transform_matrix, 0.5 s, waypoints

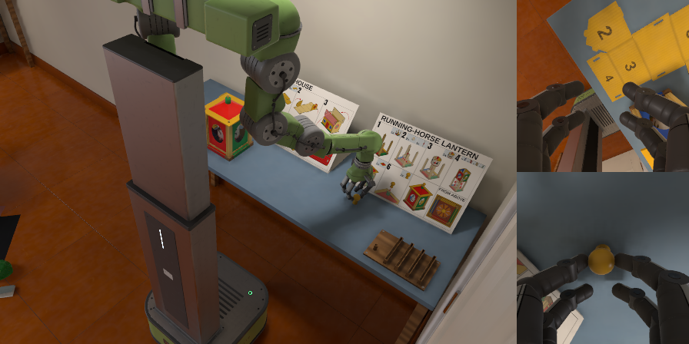R 465 -359 35, 0 0 -100, -85 52 0, 24, tips 19 -21 146, 18 19 146, -18 18 146, -18 -19 146. L 337 504 282, 0 0 -100, 84 -55 0, 39, tips 18 28 146, 18 -27 147, -18 -27 147, -18 27 147. Base. Camera -667 -729 1160, 59 44 -68, 62 -78 4
right matrix: -0.523 -0.852 0.003 0.465 -0.852 0.523 -0.004 -0.359 0.002 -0.004 -1.000 0.035; gripper: 0.024; thumb: 0.019 -0.021 0.146; index: 0.018 0.019 0.146; middle: -0.018 0.018 0.146; ring: -0.018 -0.019 0.146
left matrix: 0.547 0.837 -0.003 0.337 0.837 -0.547 -0.001 0.504 -0.002 -0.002 -1.000 0.282; gripper: 0.039; thumb: 0.018 0.028 0.146; index: 0.018 -0.027 0.147; middle: -0.018 -0.027 0.147; ring: -0.018 0.027 0.147
base: 0.000 0.000 0.000

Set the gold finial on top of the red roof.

right matrix: -0.523 -0.853 -0.001 0.465 -0.853 0.523 0.000 -0.359 0.000 0.001 -1.000 0.071; gripper: 0.008; thumb: 0.019 -0.016 0.145; index: 0.018 0.013 0.145; middle: -0.018 0.012 0.145; ring: -0.018 -0.014 0.145
left matrix: 0.549 0.836 0.004 0.337 0.836 -0.549 -0.002 0.505 0.000 0.004 -1.000 0.282; index: 0.018 -0.028 0.147; middle: -0.018 -0.028 0.147; ring: -0.018 0.028 0.147
base: -0.001 0.000 0.000
